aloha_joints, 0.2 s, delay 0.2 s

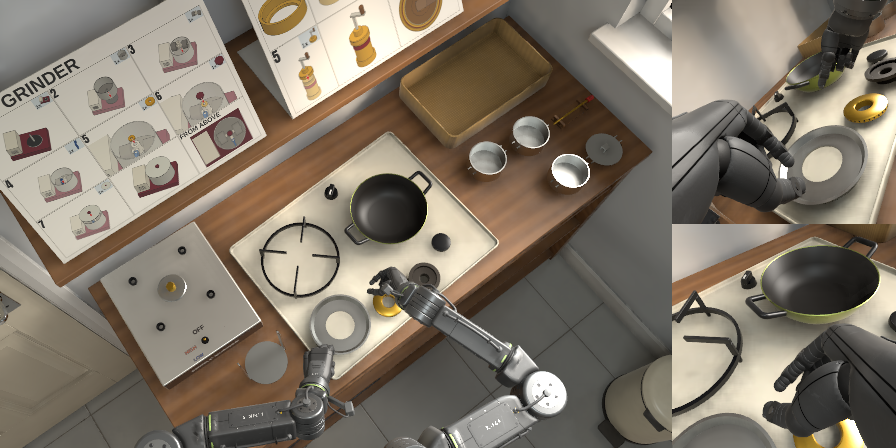R joints 111 108 -110 125 69 -55 95, 434 -420 99, 40 57 -72, 58 -77 -28, 5, tips 12 27 104, 13 51 105, 5 37 62, -8 34 55, -18 33 50. L joints 94 -4 -93 114 37 -71 97, 351 -237 120, 10 -34 -93, -78 56 -29, 5, tips 12 -27 104, 13 -52 105, 5 -37 62, -8 -34 55, -18 -33 50. Torso joints 651. Base. Camera 102 -73 1629, 31 -23 -92, -61 -80 -1
[1.633, -0.070, -1.630, 1.990, 0.645, -1.236, 1.692, 0.06, 0.012, -0.027, 0.104, 0.013, -0.052, 0.105, 0.005, -0.037, 0.062, -0.008, -0.034, 0.055, -0.018, -0.033, 0.050, 1.943, 1.878, -1.916, 2.185, 1.208, -0.953, 1.665, 0.06, 0.012, 0.027, 0.104, 0.013, 0.051, 0.105, 0.005, 0.037, 0.062, -0.008, 0.034, 0.055, -0.018, 0.033, 0.050, 0.651, 0.000, 0.000, 0.000]

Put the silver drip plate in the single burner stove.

[1.621, -0.083, -1.650, 1.978, 0.620, -1.239, 1.707, 0.06, 0.012, -0.027, 0.104, 0.013, -0.052, 0.105, 0.006, -0.037, 0.063, -0.008, -0.033, 0.056, -0.017, -0.033, 0.050, 1.931, 1.865, -1.939, 2.187, 1.171, -0.928, 1.708, 0.07, 0.012, 0.026, 0.104, 0.013, 0.052, 0.105, 0.005, 0.037, 0.063, -0.008, 0.033, 0.056, -0.018, 0.033, 0.051, 0.650, 0.000, 0.000, 0.000]
